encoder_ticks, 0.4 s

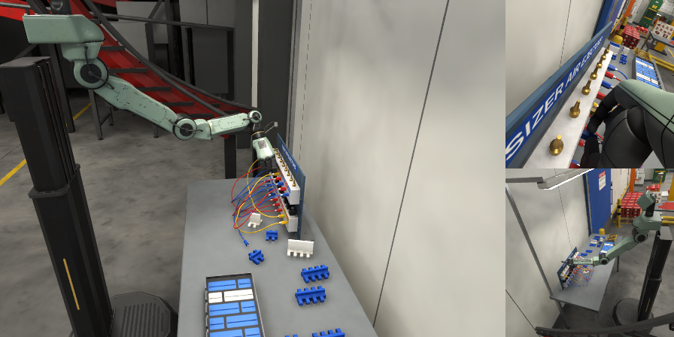R joints -16 46 48 -38 -93 113, 788 61 195, 28 1 -96, -7 -100 -3, 0, tips 19 43 128, 25 68 132, 8 54 76, -13 51 67. Torso joints 826. Base. Camera 387 -1327 885, 19 88 -43, 98 -21 1
1867,2573,2595,1616,991,3338,0,19,43,128,25,68,132,8,54,76,-13,51,67,826,0,0,2048

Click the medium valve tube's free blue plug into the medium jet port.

1861,2531,2685,1613,949,3309,4,19,38,128,23,72,132,8,54,75,-13,51,67,826,0,0,2048
